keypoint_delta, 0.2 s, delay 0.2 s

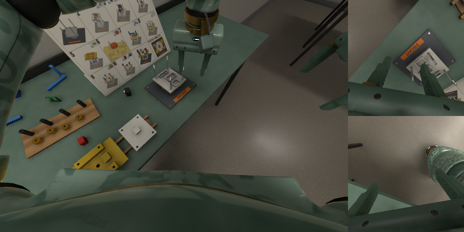R 359 225 198, 0 100 1, -8 1 -100, 110. L 57 265 297, 0 100 0, -98 0 19, 57. Base. Head 2 64. Camera 423, 0 90 45, 100 0 0

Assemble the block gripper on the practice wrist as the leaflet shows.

R500500500501501501501500501 L500500500501500501501500501 B498520475
